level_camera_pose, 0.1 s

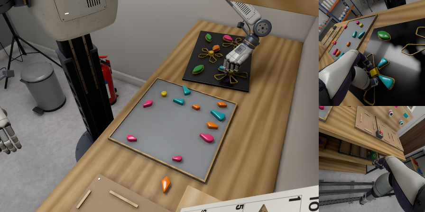R -508 639 476, 0 100 0, 60 0 -80, 96, tips 15 -12 123, 21 106 124, 4 106 125, -13 107 122, -28 104 102. L 319 693 874, 0 100 1, 89 -1 46, 15, tips 15 -24 124, 15 -64 124, 6 -44 67, -10 -41 59, -22 -41 53. Base. Camera 724, -1 73 69, 100 2 0
R373660369500600500560500420096t500500500i500500500m500500500r500500500l500500500 L580673469500600501589499546015t500500500i500500500m500500500r500500500l500500500 B500500500

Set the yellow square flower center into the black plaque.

L579673468500600501589500546018t500499500i499490502m500501503r500500504l501502503
